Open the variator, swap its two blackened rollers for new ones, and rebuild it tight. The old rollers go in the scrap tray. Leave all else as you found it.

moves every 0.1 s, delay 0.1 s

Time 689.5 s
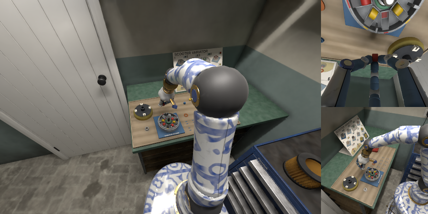C546 R500632382484594530401483499006t500487646i512509646m495503645e524537292 E492547

R506502467499491500500
R504506480499494500500
hold
hold
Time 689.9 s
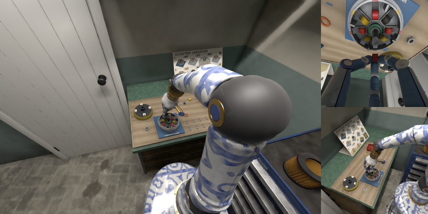C546 R503631368480594528402483486006t500487646i512509646m495503645e527534280 E492547

R500502500
R498509502
R497516504
R497518504
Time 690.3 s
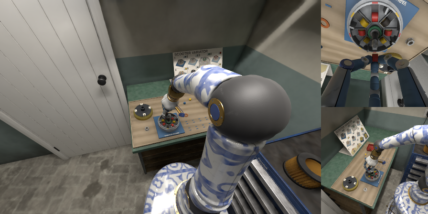C546 R502633368480594527402483486006t500487646i512509646m495503645e527534281 E492547

R498517502
R499516501
R500515500
R500509499
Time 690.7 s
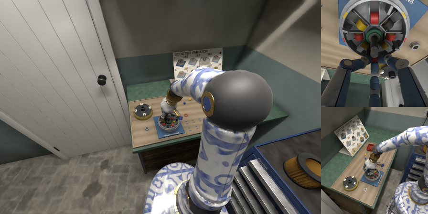C546 R502641369480594527402483486006t500487646i512509646m495503645e526535286 E492547

Ri492492495m503499499
hold
hold
R500501500
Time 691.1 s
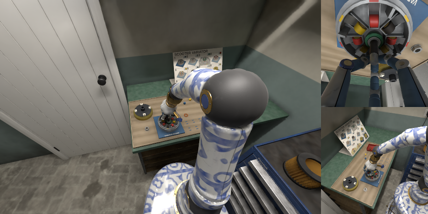C546 R501643369480594527402483486006t500487646i512508646m495503645e526535287 E492547

R500502500
R500503500
R501504500
R501504500
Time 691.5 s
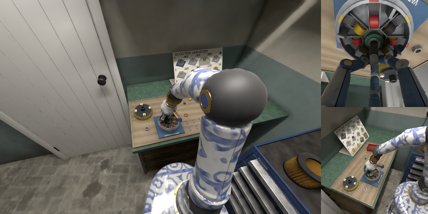C546 R501644369480594527402483486006t500487646i512508646m495503646e526536288 E492547

R500504500
hold
R500498500
hold
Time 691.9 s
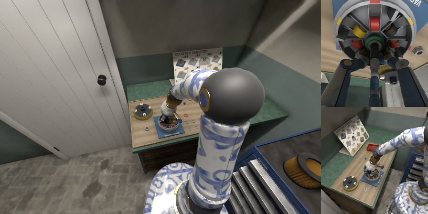C546 R502645369480594527402483486006t500487647i512508646m495503646e526536289 E492547

R500499500
hold
hold
hold
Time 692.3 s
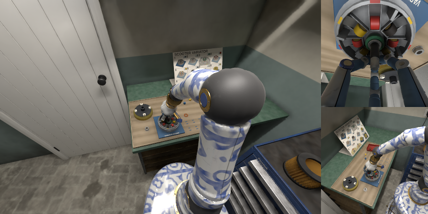C546 R502645369480594527402483486006t500487647i512508646m495503646e526536289 E492547

Rt500505498i495495497m502499499
Rt500501500i499499500m501500500
Rt500499500i501500500m499500500
Rt500499500i501501500m498501500
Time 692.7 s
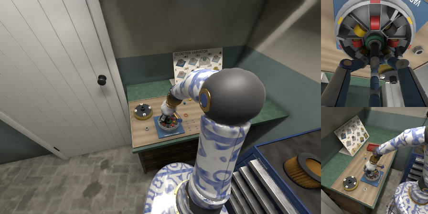C546 R502645369480594527402483486007t500487647i513509647m495503646e526536289 E492547

Rt500498500i502501500
Rt500498500i502501500m497502500
Rt500498499
hold
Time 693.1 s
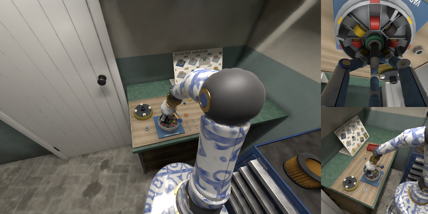C546 R502645369480594527402483486012t500484647i514510646m493504646e526536289 E492547

hold
hold
hold
Ri501500500
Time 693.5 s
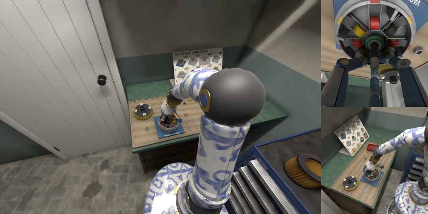C546 R502645369480594527402483486014t500483646i515510646m491505646e526536289 E492547

hold
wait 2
R500488500
R500476499497499499500t500501500i499498500m495503501
R501469496488494496500t500502499i498498499m499501499
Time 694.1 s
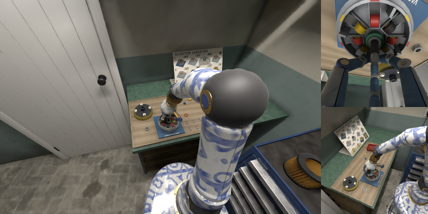C546 R502641369480594527402483486014t500483646i515510646m491505646e526535287 E492547

R503469492478489493500t500506497i492495496m505497496
R507475482472486492500t500499500i500499500m499500500
R510484472470485492500t500504498i494496497m505497497
R510497474473486494500t500510496i488493493m511493493
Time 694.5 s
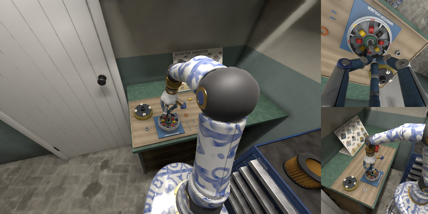C546 R504630362488599492404486475009t500486645i512507645m491505644e525536291 E492547

R507507482478489497500t500516492i480489487m519489487
R503508490487494499500t500512494i485492490m514492490
R501503496t500493504i507505505m491506505
hold
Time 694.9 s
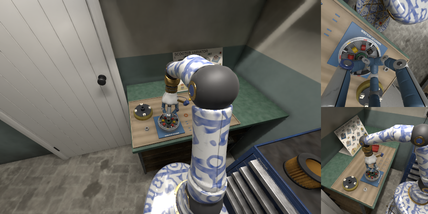C546 R507631354495594467408483466000t500492643i506503642m495502642e524540301 E492547

hold
hold
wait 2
R499500500
hold
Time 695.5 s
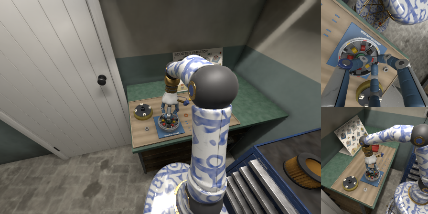C546 R507631354495594466408483466015t500485647i513508647m487508647e523541301 E492547

hold
hold
R500512496
R500524493
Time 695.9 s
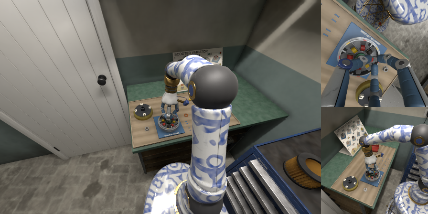C546 R506632354495594466408483466015t500485647i513508647m487508647e523541301 E492547

R500526494
R500522497500500499500
R500517499
R500511500
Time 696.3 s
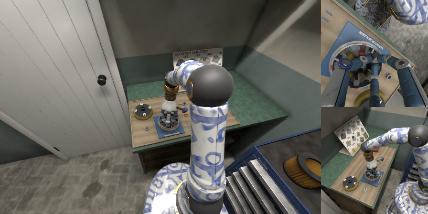C546 R506642352496594466407483466015t500485647i513508647m486508647e523542304 E492547

R500505500
hold
hold
Rt500503500i497499500m502498500
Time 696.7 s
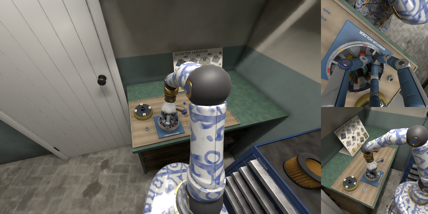C546 R506645352496594466407483466015t500485647i513508647m487508647e523543305 E492547

Rt500505500i495497500m504497500
Rt500505500m505497500
Rt500505500i495497500m505498500
Rt500505500i495497500m505497500
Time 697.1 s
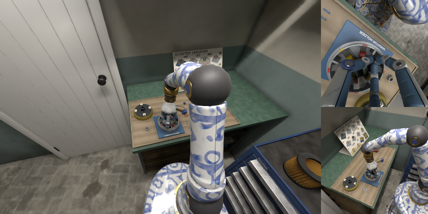C546 R506645352496594466407483466006t500489647i509505647m490506647e523543305 E492547

Rt500506500i495497500m501499500
Rt500503498i497498498m505497497
Rt500507495i492495494m510493493
Rt500510493i488493490m515490490
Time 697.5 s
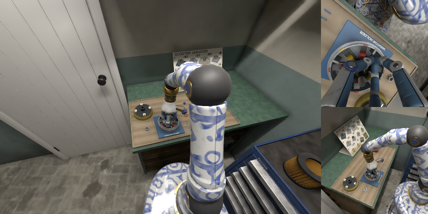C546 R506644352496594466407483466002t500491647i506504647m491507648e523543305 E492547

Rt500511493i488493491m515490490
R500497500
R500493500t500511494
R500484500
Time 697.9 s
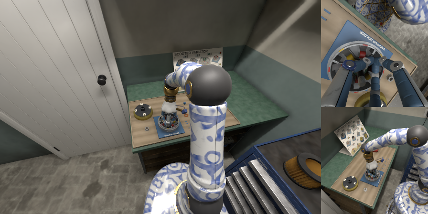C546 R506644352496594466407483466000t500491646i504502645m493507647e523543305 E492547

R502474501501500500500
R508467505503500500500
R515464511504500499500
R525470519505500499500
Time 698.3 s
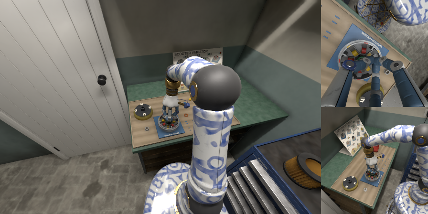C546 R509632354496595469407485466000t500491646i504502645m494507647e524540300 E492547

R533479526505499499500
R539487529506500499500
R540494530506500498500
R540499530506500498500
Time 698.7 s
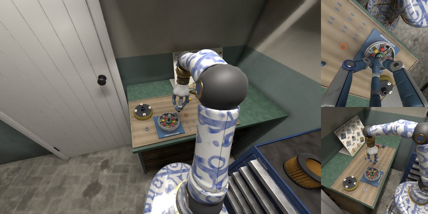C546 R523623365497597478407489464000t500491646i504502645m494507647e527540300 E492547

R541503530506500498500
R541505530507500498500
R541507530507499498500
R540509530507499498500
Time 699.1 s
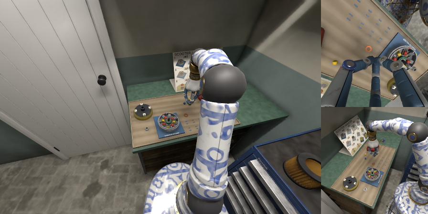C546 R541624379499599486407494464000t500491646i504502645m494507647e532544308 E492547

R541510531507500499500
R540511530507500499500
R539513530507500498500
R539514530507500498500
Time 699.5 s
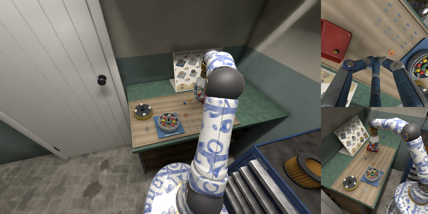C546 R559629393501600495407499463000t500491646i504502645m494507647e538550316 E492547

R539515530507500498500e515522520
R538517529507500498500e515523520
R536518528507500498500e517525518
R530518523506500499500e516522514
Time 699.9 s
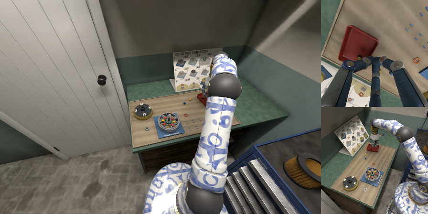C546 R576636406503600504407504463000t500491646i504502645m494507647e546561326 E492547

R522516517505500499500
R511510509
hold
R500500500
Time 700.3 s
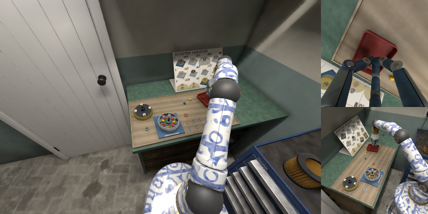C546 R584641412504600509407507463000t500491646i504502645m494507647e551569331 E492547

hold
R500501500501500500500t500515492i485491489m517486487
R500509499t500527481i471484472m531478469
R502517498t500538467i461478450m540472447
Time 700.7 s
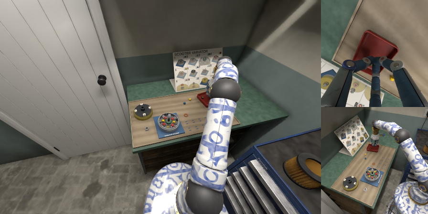C546 R584642412504599510407507463000t500491646i504501645m495508646e551568331 E492547

R502518499t500539465i460479448m539472445
R501515500i460480450m534472450
R500512500i460481451m531471453
R500509500i461481452m530471453
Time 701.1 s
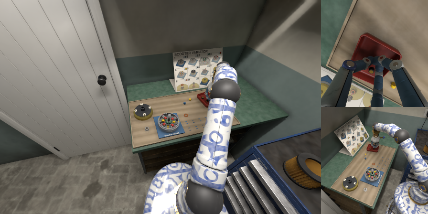C546 R584649412504599510407507463000t500492646i504498643m506510642e552569331 E492547

Rt500529477i469486469m523476468
Rt500508493i491499493m503488492
Rt500491500i511510503m482500504
Rt500489501i513511504m479502505
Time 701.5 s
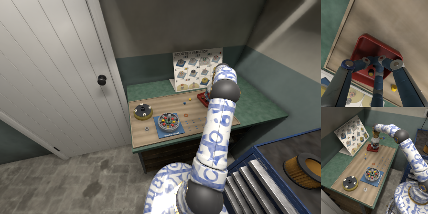C546 R584651412504599510407507463002t500490645i504499642m504511642e552570332 E492547

hold
Rm490500502
Ri503503501m495499501
R500499500
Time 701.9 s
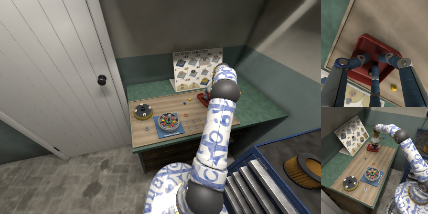C546 R584651412504599510407507463022t500480647i517509646m485511646e552570331 E492547

R500489500
R497478500499500500500t500501500
R486474502498500501500
R473476505497500501500
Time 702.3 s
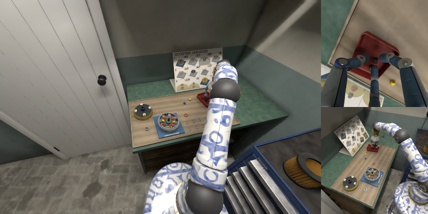C546 R583645412504599510407507463024t500480647i517510647m483510647e551569331 E492547

R462483507497500501500
R456490508496500501500
R454495509496500502500
R455498509496500502500
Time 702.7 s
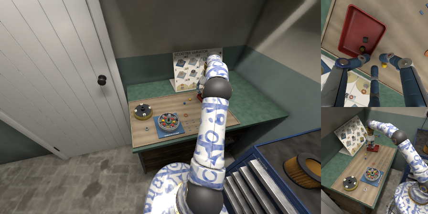C546 R566638414502600505407504463023t500481647i517510647m483510647e545568332 E492547

R463500506497500501500
R472500505498500501500
R484500503
hold
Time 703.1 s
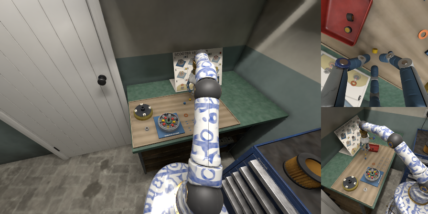C546 R551638417501600501407501463023t500481647i517510647m483510647e538572336 E492547

hold
hold
R500506499504492495500
R499512499508485489500
R498515498511480485500i500499500
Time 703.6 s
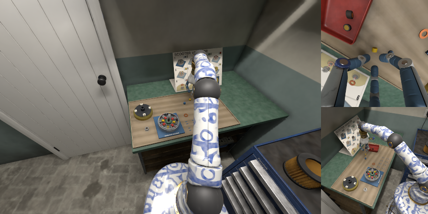C546 R551639417503600503409504459023t500481647i517510647m483510647e537570334 E492547

R498518499511478483500
R500519500508483486500
R501520502505489490500e486497497
R502519502503495495500
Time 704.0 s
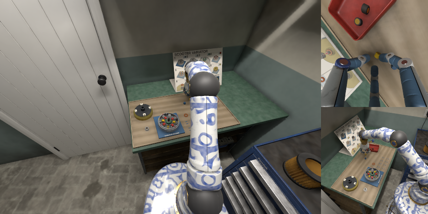C546 R551647417521596520427529438023t500481647i517509647m483510647e530560328 E492547

R502515502501498498500
R502511501
R501509500
hold
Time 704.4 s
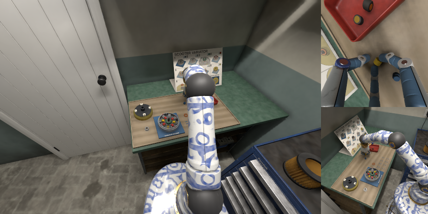C546 R552654418525594523432534435023t500481647i517509646m483510647e528562329 E492547

hold
hold
R500501500
R500502500
R500500500
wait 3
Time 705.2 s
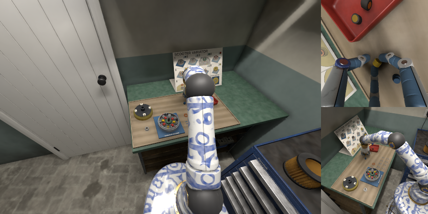C546 R552655418525594524432534435023t500481647i517509646m483510647e528562330 E492547

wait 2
R500497500t500502500i498500500m502499500
R500495500t500505500i496498500m504498500
R500495500t500505500i496498500
Rt500505500i496498500m505497500
Rt500505500i496498500m504497500
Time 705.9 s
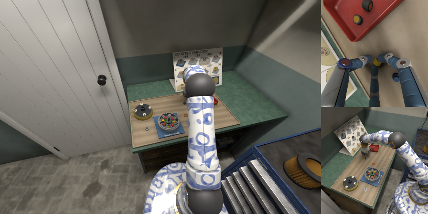C546 R552653418525594523432534435016t500485647i515508647m486508647e528562329 E492547

Rt500505500i499500500m501500500
Rt500505500
Rt500505500i500501499m500501499
Ri498499499m502499499
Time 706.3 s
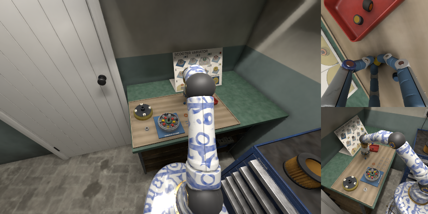C546 R552653418525594523432534435011t500491647i514507647m487507647e528562329 E492547

Rt500502498i494497497m507496497
Rt500504496i490495495m510494495
Rm510495495
hold
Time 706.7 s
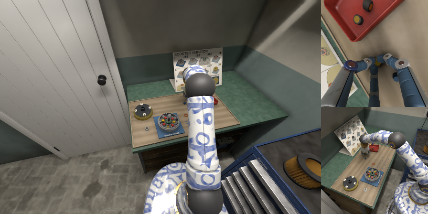C546 R552653418525594523432534435006t500494645i513506646m488506646e528562329 E492547

Rt500502499m509497496
Ri491497496
R500498500
R499490499500504501500
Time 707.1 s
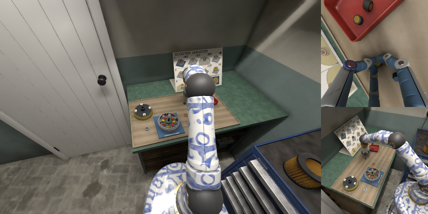C546 R552653418525594523432534435005t500495644i513506646m488505646e528562329 E492547

R498479496500510504500
R493473489500519506500m510498496
R487471480500528509500
R481472474499533510500t500501500i490497496
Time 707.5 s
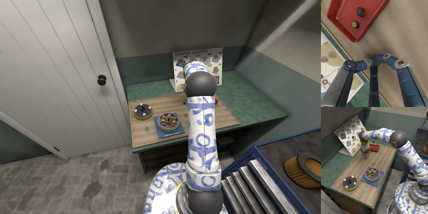C546 R549644415523596519418529451005t500495644i513505646m488505646e527559327 E492547

R479476469498535509500m510497495
R477480467497536508500
R476482467497537507500
R476484466496537506500
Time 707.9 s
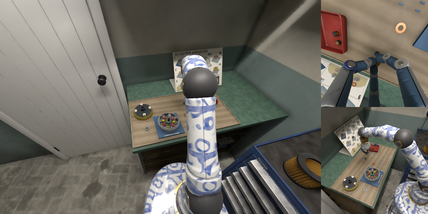C546 R540634401516598507401516500005t500495645i513505646m488505646e523552319 E492547

R475486465495537505500
R475487465495537504500m510498495
R475489464494537503500
R475491464494536502500
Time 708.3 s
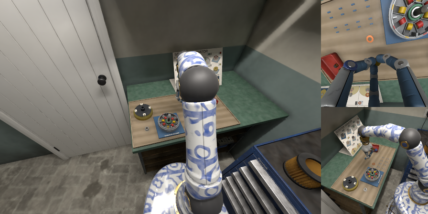C546 R529628385510599494415511552005t500495645i513505646m488505646e519547311 E492547

R475492464493536500500
R474494463492537499500
R474496463491537498500i489498495e491494485
R475500464491535497500
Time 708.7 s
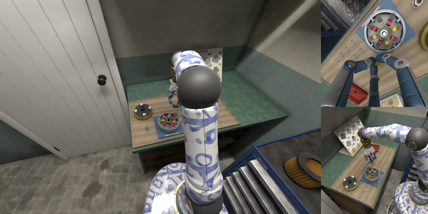C546 R518625369503598481455518587005t500495645i513505646m488505646e517543303 E492547

R475505464491535496500
R479511470491532496500m511498495
R486517479492527496500
R493516489494518497500
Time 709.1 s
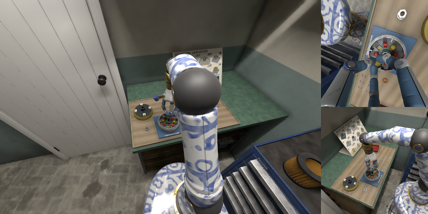C546 R508628355496595469503531595005t500495645i513505646m488505646e514540298 E492547

R497508496
hold
R500500500500500500500
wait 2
R500509497
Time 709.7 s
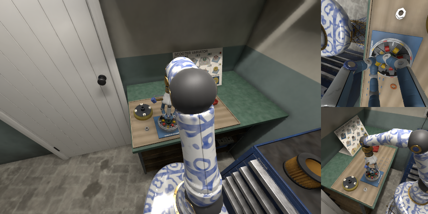C546 R506631353495594466514534593005t500495645i513505646m488505646e512541299 E492547

R499517494t500501500
R499519494
R500517496
R500516498
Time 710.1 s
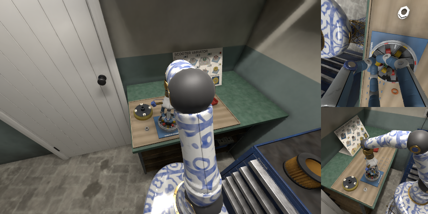C546 R506637351495594466514534593005t500495645i513505646m488505646e512542300 E492547

R500515500
R500508500
R500502500t500500499
hold
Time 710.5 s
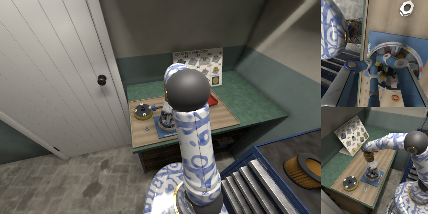C546 R506643351495594466514534593005t500495645i513505646m488505646e511543302 E492547

hold
R500500500i488498494
R500501500
R500503500
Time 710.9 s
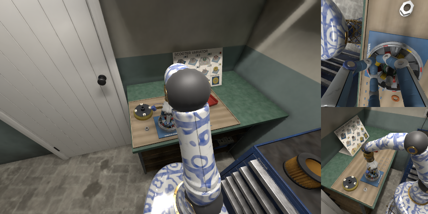C546 R506643351495594466514534593005t500495645i512505646m488505646e511543302 E492547

R500504500
R500504500t500500501
R500504500
R500504500
